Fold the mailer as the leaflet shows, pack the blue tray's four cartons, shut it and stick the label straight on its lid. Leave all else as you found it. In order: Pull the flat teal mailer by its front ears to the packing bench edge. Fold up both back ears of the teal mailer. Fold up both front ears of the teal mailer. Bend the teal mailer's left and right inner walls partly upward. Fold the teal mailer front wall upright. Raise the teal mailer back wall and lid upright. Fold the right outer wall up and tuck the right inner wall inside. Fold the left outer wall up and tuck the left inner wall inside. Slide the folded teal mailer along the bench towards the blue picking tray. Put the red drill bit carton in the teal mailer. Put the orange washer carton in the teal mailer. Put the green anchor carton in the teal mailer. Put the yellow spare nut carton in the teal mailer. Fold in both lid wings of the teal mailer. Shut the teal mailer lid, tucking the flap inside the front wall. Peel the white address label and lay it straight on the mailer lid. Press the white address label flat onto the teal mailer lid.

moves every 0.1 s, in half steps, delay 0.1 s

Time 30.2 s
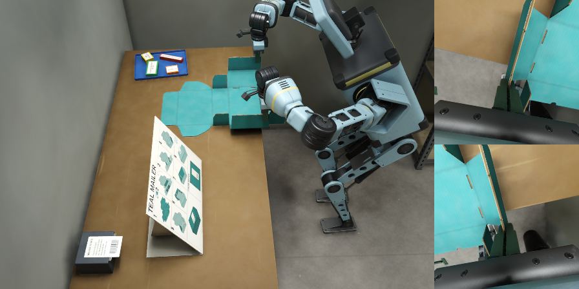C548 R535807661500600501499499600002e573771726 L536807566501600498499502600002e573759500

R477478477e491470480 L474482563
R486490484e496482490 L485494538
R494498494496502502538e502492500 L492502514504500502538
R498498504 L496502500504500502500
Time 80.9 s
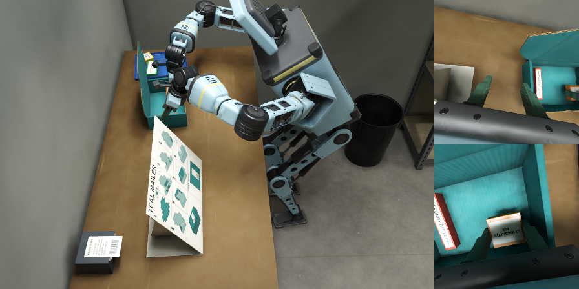C548 R437826628483599499489499599057e477766700 L436790556450587504508500600056e519750501

R500518500
R500506500500500500510
R500500500
hold
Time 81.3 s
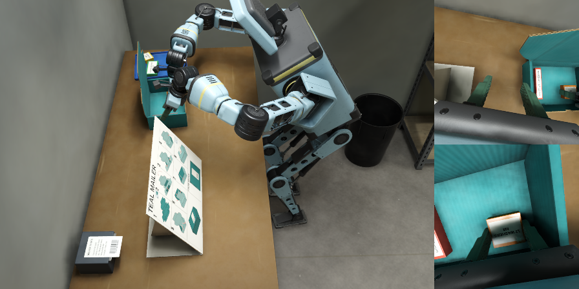C548 R437831628483599499489500599063e477769700 L436789556450587504508500600056e519750501

hold
hold
hold
R500466500
R500430500
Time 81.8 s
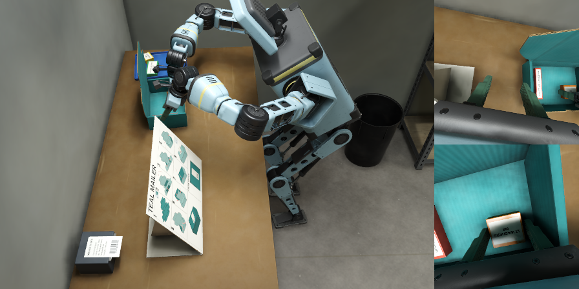C548 R437830628483599499489499599067e477769700 L436790556450587504508500600056e519750501

R500398502e510448500
R500388512500504500500e514442504
R495404542498522500500e517454524
R494438574496544496500e521472547
